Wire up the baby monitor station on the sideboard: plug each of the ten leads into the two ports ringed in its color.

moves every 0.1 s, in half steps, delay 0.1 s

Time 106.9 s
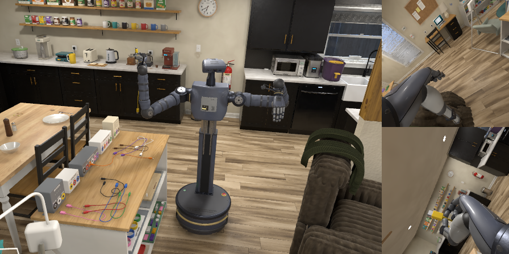C525 R404610810428468562566498575000t518536606i519553608m507544567r490542560l479540554e428707756 L644684696500600500516500599096t515512623i521394624m504394625r487393622l472396602e682686772

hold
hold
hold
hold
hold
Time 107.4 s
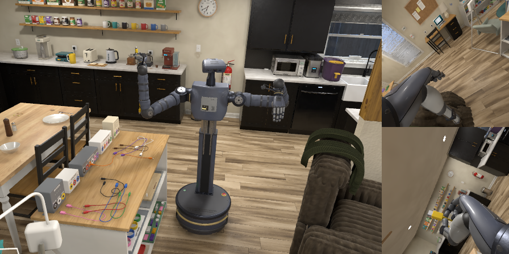C525 R404610810428468562566498575000t518536606i519553608m507544567r490542560l479540554e428707756 L644684696500600500516500599096t515512623i521394624m504394625r487393622l472396602e682686772

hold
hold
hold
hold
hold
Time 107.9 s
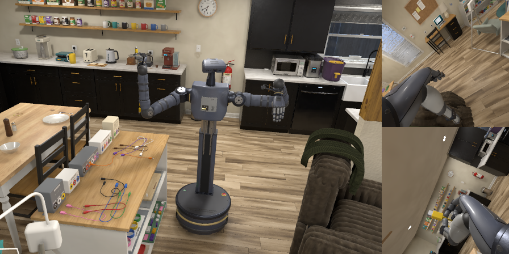C525 R404610810428468562566498575000t518536606i519553608m507544567r490542560l479540554e428707756 L644684696500600500516500599096t515512623i521394624m504394625r487393622l472396602e682686772

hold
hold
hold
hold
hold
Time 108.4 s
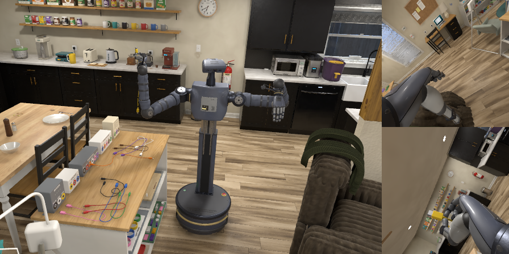C525 R404610810428468562566498575000t518536606i519553608m507544567r490542560l479540554e428707756 L644684696500600500516500599096t515512623i521394624m504394625r487393622l472396602e682686772

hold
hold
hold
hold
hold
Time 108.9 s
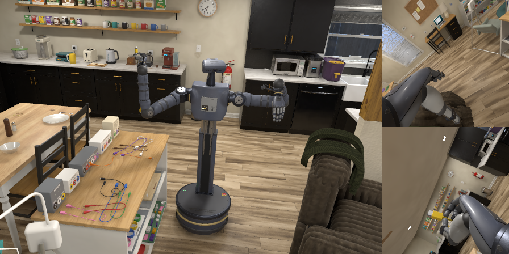C525 R404610810428468562566498575000t518536606i519553608m507544567r490542560l479540554e428707756 L644684696500600500516500599096t515512623i521394624m504394625r487393622l472396602e682686772

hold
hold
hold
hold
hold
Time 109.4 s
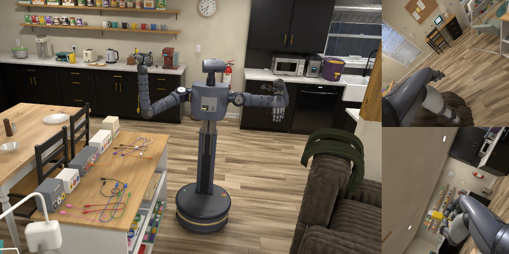C525 R404610810428468562566498575000t518536606i519553608m507544567r490542560l479540554e428707756 L644684696500600500516500599096t515512623i521394624m504394625r487393622l472396602e682686772

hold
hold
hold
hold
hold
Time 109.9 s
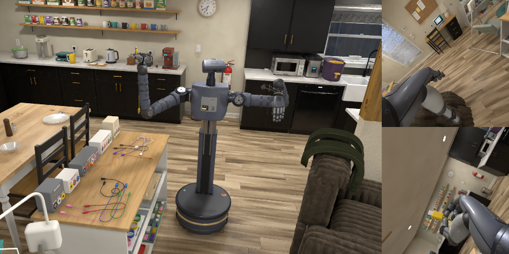C525 R404610810428468562566498575000t518536606i519553608m507544567r490542560l479540554e428707756 L644684696500600500516500599096t515512623i521394624m504394625r487393622l472396602e682686772

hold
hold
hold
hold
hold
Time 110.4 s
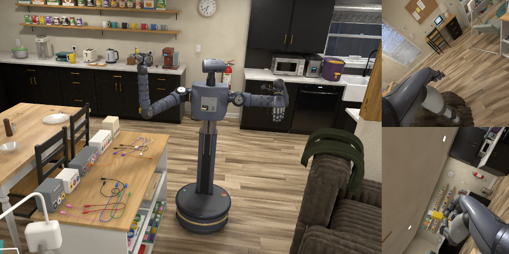C525 R404610810428468562566498575000t518536606i519553608m507544567r490542560l479540554e428707756 L644684696500600500516500599096t515512623i521394624m504394625r487393622l472396602e682686772

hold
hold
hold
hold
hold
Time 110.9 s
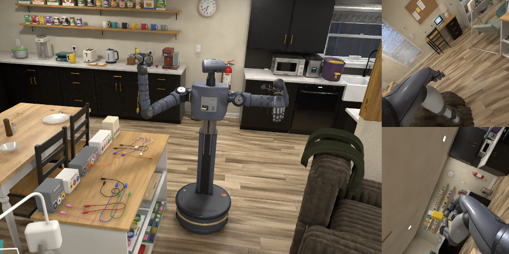C525 R404610810428468562566498575000t518536606i519553608m507544567r490542560l479540554e428707756 L644684696500600500516500599096t515512623i521394624m504394625r487393622l472396602e682686772

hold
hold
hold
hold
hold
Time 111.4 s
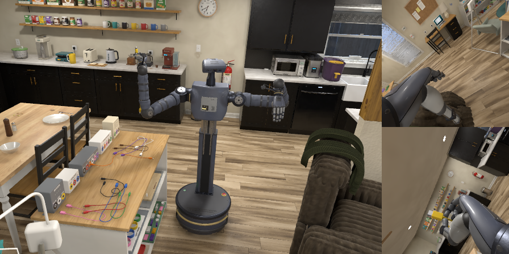C525 R404610810428468562566498575000t518536606i519553608m507544567r490542560l479540554e428707756 L644684696500600500516500599096t515512623i521394624m504394625r487393622l472396602e682686772

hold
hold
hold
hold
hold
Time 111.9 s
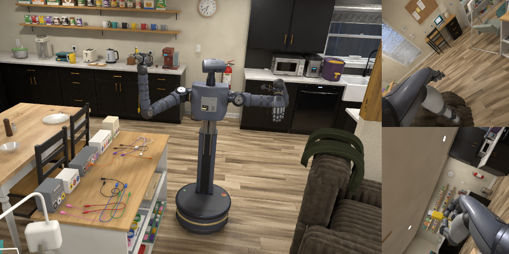C525 R404610810428468562566498575000t518536606i519553608m507544567r490542560l479540554e428707756 L644684696500600500516500599096t515512623i521394624m504394625r487393622l472396602e682686772

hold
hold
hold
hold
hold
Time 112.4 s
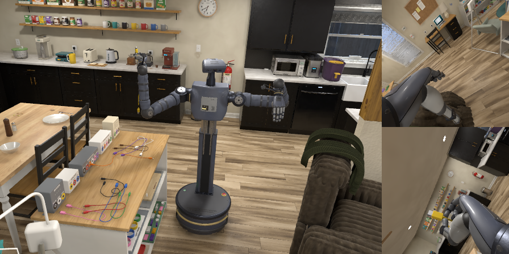C525 R404610810428468562566498575000t518536606i519553608m507544567r490542560l479540554e428707756 L644684696500600500516500599096t515512623i521394624m504394625r487393622l472396602e682686772

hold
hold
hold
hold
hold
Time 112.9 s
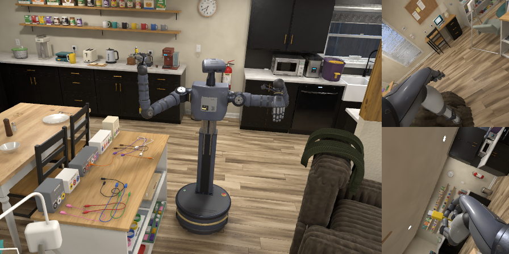C525 R404610810428468562566498575000t518536606i519553608m507544567r490542560l479540554e428707756 L644684696500600500516500599096t515512623i521394624m504394625r487393622l472396602e682686772

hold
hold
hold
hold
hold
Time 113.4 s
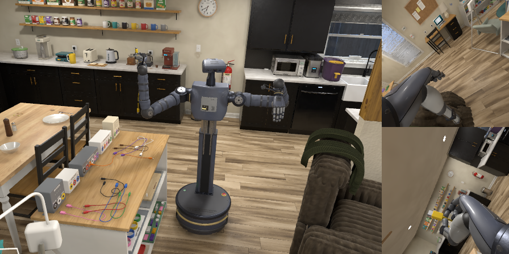C525 R404610810428468562566498575000t518536606i519553608m507544567r490542560l479540554e428707756 L644684696500600500516500599096t515512623i521394624m504394625r487393622l472396602e682686772

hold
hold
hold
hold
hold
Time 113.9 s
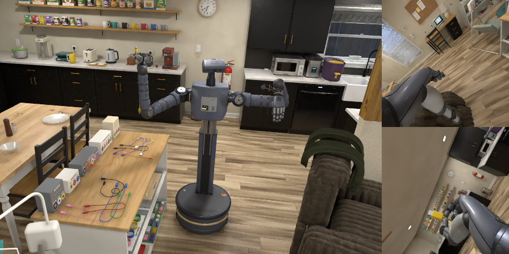C525 R404610810428468562566498575000t518536606i519553608m507544567r490542560l479540554e428707756 L644684696500600500516500599096t515512623i521394624m504394625r487393622l472396602e682686772

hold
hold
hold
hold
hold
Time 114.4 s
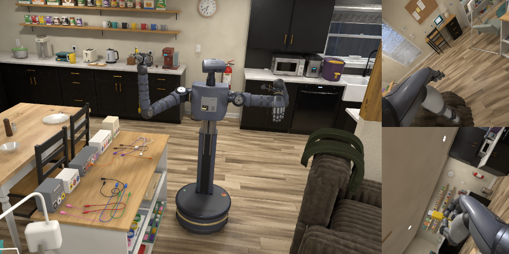C525 R404610810428468562566498575000t518536606i519553608m507544567r490542560l479540554e428707756 L644684696500600500516500599096t515512623i521394624m504394625r487393622l472396602e682686772

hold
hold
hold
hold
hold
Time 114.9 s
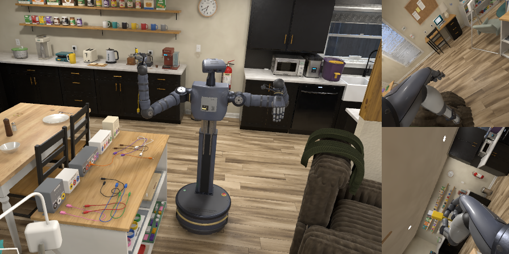C525 R404610810428468562566498575000t518536606i519553608m507544567r490542560l479540554e428707756 L644684696500600500516500599096t515512623i521394624m504394625r487393622l472396602e682686772

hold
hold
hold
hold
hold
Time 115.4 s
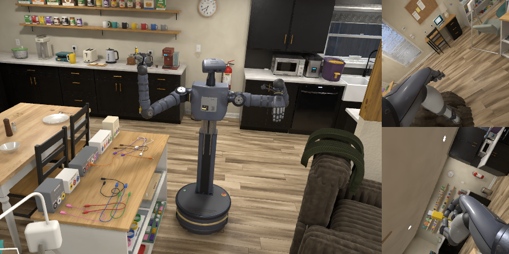C525 R404610810428468562566498575000t518536606i519553608m507544567r490542560l479540554e428707756 L644684696500600500516500599096t515512623i521394624m504394625r487393622l472396602e682686772

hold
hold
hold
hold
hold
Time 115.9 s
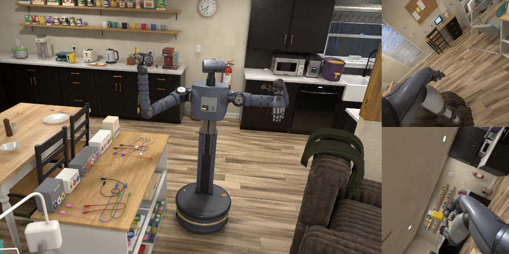C525 R404610810428468562566498575000t518536606i519553608m507544567r490542560l479540554e428707756 L644684696500600500516500599096t515512623i521394624m504394625r487393622l472396602e682686772

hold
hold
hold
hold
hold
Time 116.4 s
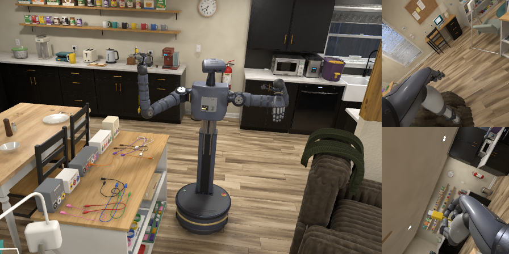C525 R404610810428468562566498575000t518536606i519553608m507544567r490542560l479540554e428707756 L644684696500600500516500599096t515512623i521394624m504394625r487393622l472396602e682686772

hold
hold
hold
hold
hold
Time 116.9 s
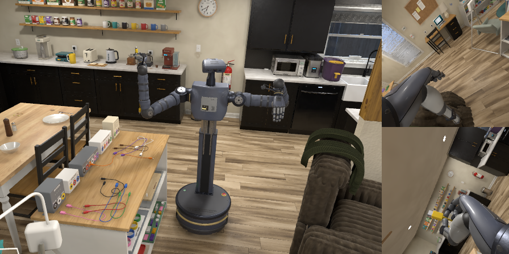C525 R404610810428468562566498575000t518536606i519553608m507544567r490542560l479540554e428707756 L644684696500600500516500599096t515512623i521394624m504394625r487393622l472396602e682686772

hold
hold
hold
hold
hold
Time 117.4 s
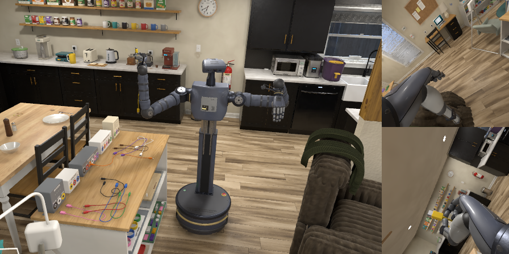C525 R404610810428468562566498575000t518536606i519553608m507544567r490542560l479540554e428707756 L644684696500600500516500599096t515512623i521394624m504394625r487393622l472396602e682686772

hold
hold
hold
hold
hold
